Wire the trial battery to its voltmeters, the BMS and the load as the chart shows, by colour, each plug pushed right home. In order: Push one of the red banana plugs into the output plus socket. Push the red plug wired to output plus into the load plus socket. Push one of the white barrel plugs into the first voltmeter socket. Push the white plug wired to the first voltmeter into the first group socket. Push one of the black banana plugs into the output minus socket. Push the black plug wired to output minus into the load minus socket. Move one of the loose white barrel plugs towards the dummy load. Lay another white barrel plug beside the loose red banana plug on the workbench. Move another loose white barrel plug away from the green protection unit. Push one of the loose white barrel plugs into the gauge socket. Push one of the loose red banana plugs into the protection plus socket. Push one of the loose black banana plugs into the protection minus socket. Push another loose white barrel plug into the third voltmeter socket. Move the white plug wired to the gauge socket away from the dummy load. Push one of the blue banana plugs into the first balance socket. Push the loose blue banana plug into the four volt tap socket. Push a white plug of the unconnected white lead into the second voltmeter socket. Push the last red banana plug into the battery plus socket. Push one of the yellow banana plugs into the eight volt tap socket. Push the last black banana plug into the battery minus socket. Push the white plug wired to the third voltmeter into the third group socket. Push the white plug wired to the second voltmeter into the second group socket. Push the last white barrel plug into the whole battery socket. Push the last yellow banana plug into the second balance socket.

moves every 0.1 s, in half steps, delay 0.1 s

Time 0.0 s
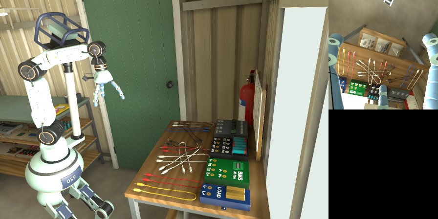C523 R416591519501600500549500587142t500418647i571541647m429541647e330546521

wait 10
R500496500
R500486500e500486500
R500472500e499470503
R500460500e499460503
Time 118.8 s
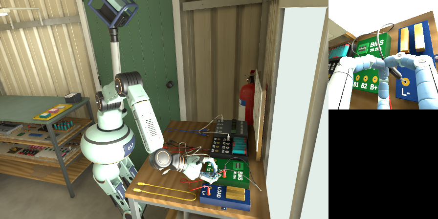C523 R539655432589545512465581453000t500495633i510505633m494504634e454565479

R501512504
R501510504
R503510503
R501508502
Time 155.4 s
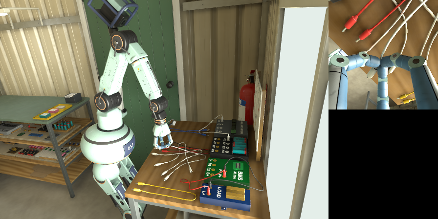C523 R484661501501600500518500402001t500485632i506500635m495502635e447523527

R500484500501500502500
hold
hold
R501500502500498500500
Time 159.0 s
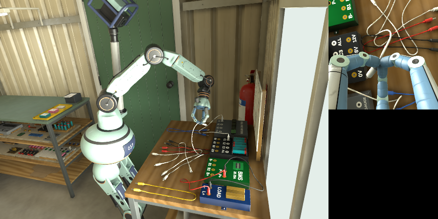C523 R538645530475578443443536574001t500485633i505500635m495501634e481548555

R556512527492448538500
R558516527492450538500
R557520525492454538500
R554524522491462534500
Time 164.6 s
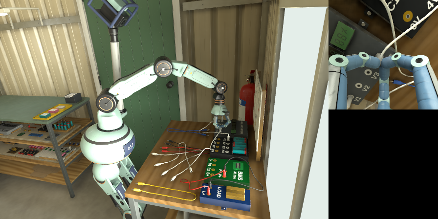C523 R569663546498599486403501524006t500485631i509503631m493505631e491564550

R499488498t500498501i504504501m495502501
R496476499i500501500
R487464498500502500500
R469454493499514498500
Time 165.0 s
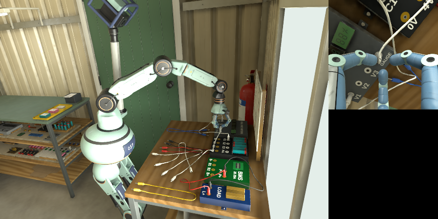C523 R568660545497599486403501524025t500480633i518510633m483510633e490562550

R455450488499530498500
R452460487501548496500
R457474488500562494500
R461484489500566494500
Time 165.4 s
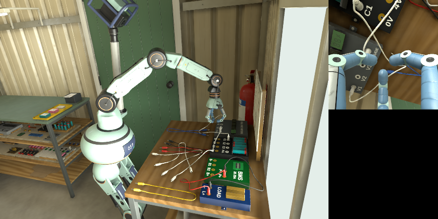C523 R559650543497599487413504550024t500480633i517510633m483510633e481548548

R462488490501566496500
R464488490499566496500
R464490490498566494500
R464492490498566494500
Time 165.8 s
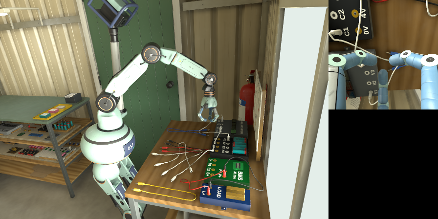C523 R550647541496599489449508586024t500480633i517510633m483510633e476541547

R464494490499566496500
R464494490499564496500
R464496490498564494500
R466496489498566494500
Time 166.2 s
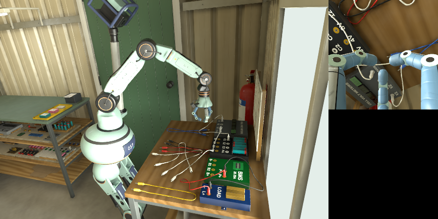C523 R542645538496599491497509600024t500480633i517510633m483510633e470536545

R466496491501566496500
R466496491501566496500
R466498491499566496500
R466500491499566496500
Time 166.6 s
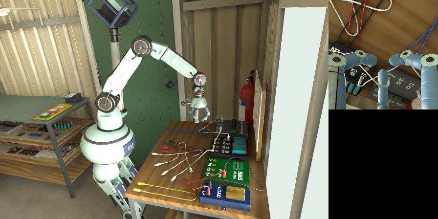C523 R536645537496600493540508591024t500480633i517510633m483510633e466532544

R466498491499566496500
R466498491499566498500
R468500491499566496500
R468502491497566497500
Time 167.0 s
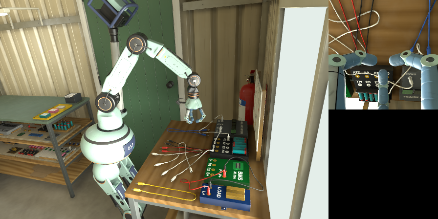C523 R528644535496600494580507559024t500480633i517510633m483510633e462529543

R468500491498566499500
R468500491499564498500
R468500491499564496500
R469500493499566496500
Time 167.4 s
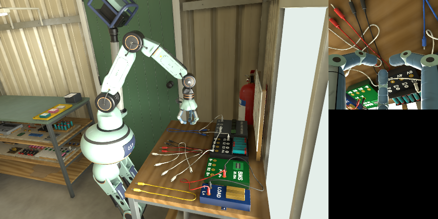C523 R520644532496600496600504507024t500480633i517510633m483510633e456525542

R469502493499566498500
R471502492498566499500
R471502492498568499500
R471502492499566496500
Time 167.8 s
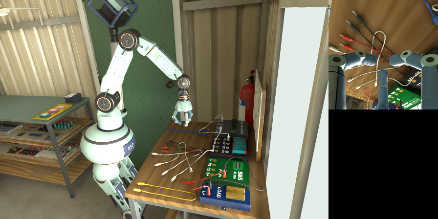C523 R514645531496600497593502463024t500480633i517510633m483510633e453523541

R471504492499564496500
R471504492499566498500
R472502491499566498500
R472504491498566499500
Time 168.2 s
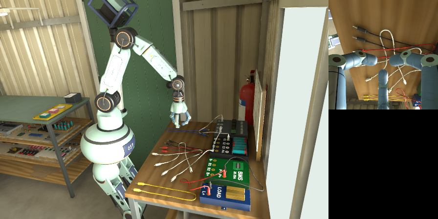C523 R507646529497600498558500419024t500480633i517510633m483510633e448521540

R471504494498566499500
R473504493499566498500
R475504493499566498500
R475506493500566500500
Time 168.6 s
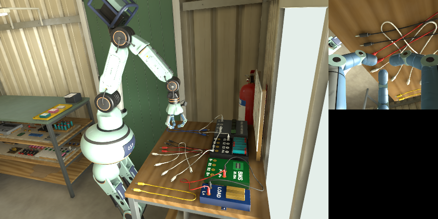C523 R502646527498600498518499402024t500480633i517510633m483510633e445519540

R476506495499564498500
R476506495498566499500
R476506495498568501500
R479506494500566500500
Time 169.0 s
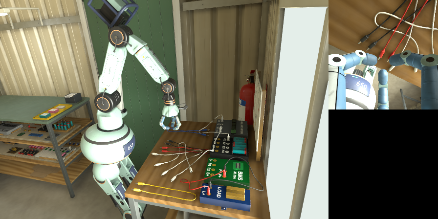C523 R496648526499600499467499405024t500480633i517510633m483510633e442518540

R479508494499566498500
R482508495499564498500
R484508496500564500500
R489508497500558500500
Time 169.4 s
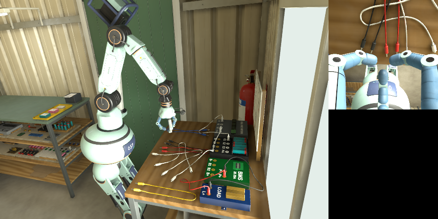C523 R492649525499600500425499433024t500480633i517510633m483510633e441518539

R493508498500548500500
R496508499500534500500
R498504499500520500500
hold
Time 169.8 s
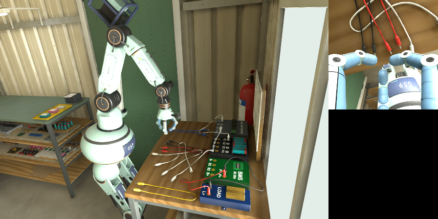C523 R490651524500600501406500466024t500480633i517510633m483510633e441518539

R500500500
R500500500498500501500
hold
hold
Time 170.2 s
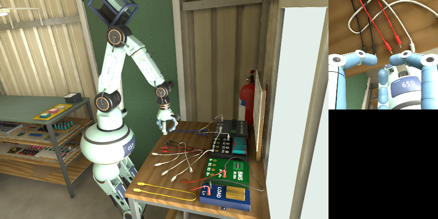C523 R490651524499600500405499469024t500480633i517510633m483510633e441518539

R501518502
R502540501
R504560499
R504574499501502498500
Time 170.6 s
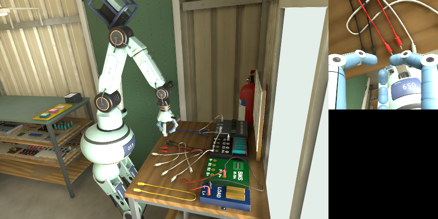C523 R490657524499600500405499469024t500480633i517510633m483510633e448521537

R502576499
R502570499
R500558500
R500544500
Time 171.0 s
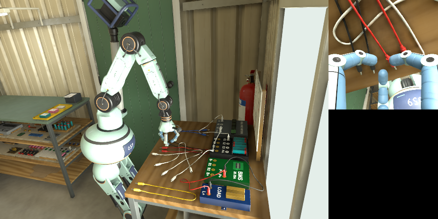C523 R491672524500600501405500469024t500480633i517510633m482510633e459528533

R500528500
R500516500
R500508500
hold
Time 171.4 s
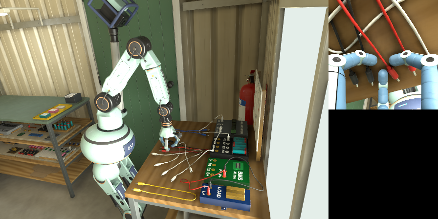C523 R491679524500600500405500469024t500480633i517510633m482510633e465533531

hold
R501502502500500500500
Rt500503499i498499500m502499500
Rt500506500i496498500m505498500
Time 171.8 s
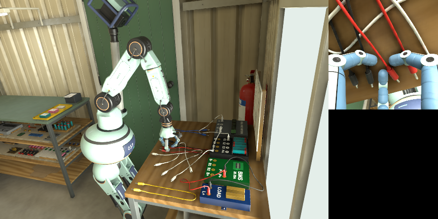C523 R491679524500600500405500469024t500480633i517509632m483510633e465533532

Rt500505500i496498500m505498500
Rt500504500i496498500m505497500
Rt500504500i496499501m504497500
Rt500504500i496499501m505497500
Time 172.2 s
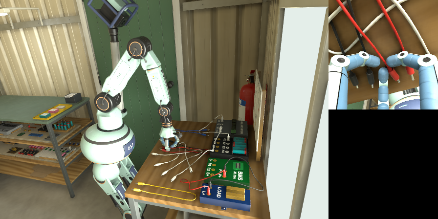C523 R491679524500600500405500469012t500486633i513506632m488507633e465533532

Rt500505500i495498500m505497500
Rt500505500i495498500m505497500
Rt500505500i495497500m505497500
R498502501t500506499i495497499m505497499
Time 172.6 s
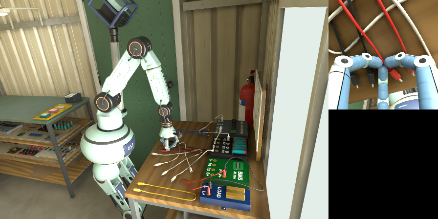C523 R491679524500600500405500469004t500490633i510506633m492504633e465533531

Rt500501499i499499499m506497499
Rm507497499
hold
Rt500506497i493497496m505498496
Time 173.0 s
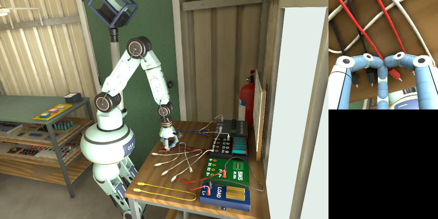C523 R491679524500600500405500469001t500491634i510505634m494502634e465533532

Rt500510494i487494491m509496491
Rt500512491i483492487m514493486
Rt500511492m514493487
R500496500
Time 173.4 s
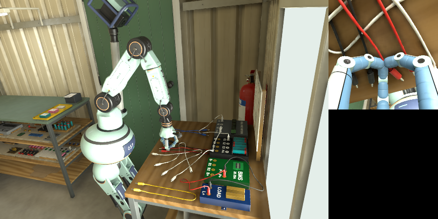C523 R491679524500600500405500469000t500494632i507504632m496503633e465533531

R500490500i487493489
R500480500t500508494i489494491m511493490
R500470500t500506496i491495493m509494493
R500458500t500504497i494497495m506496495
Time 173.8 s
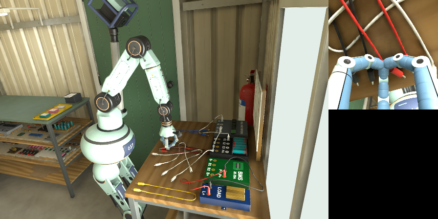C523 R491676524500600500405500469000t500494632i507504632m496503633e461530533

R500448500i494497496
R500440500
R500440500t500505497
R500448500t500506496i492496494m508495493
